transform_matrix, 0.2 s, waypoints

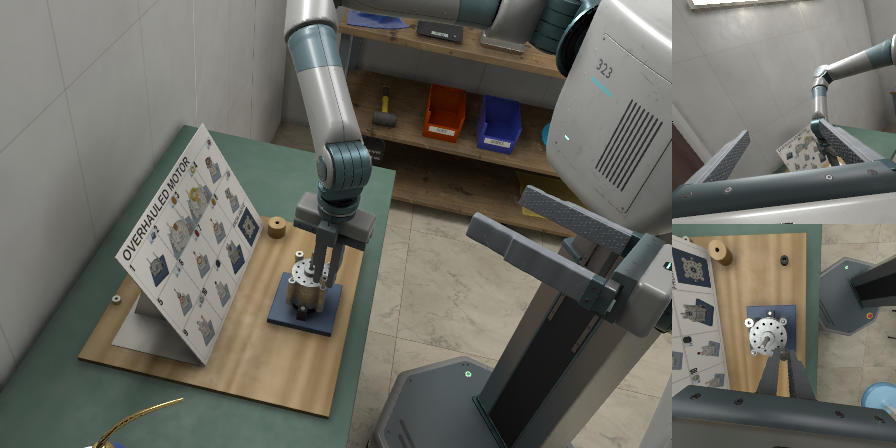R 502 -118 962, 0 0 -100, -75 66 0, 15. L 460 189 1391, 48 -87 -7, -85 -45 -27, 128. Base. Camera 840 540 1783, -34 -65 -68, -93 35 13
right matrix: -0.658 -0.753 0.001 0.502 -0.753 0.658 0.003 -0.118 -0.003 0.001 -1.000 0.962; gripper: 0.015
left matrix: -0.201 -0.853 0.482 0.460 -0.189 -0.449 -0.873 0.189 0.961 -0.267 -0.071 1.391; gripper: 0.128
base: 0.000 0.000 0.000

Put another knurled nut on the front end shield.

right matrix: -0.659 -0.752 0.002 0.502 -0.752 0.659 0.004 -0.118 -0.004 0.001 -1.000 0.953; gripper: 0.000
left matrix: -0.202 -0.853 0.482 0.460 -0.189 -0.449 -0.873 0.189 0.961 -0.267 -0.071 1.391
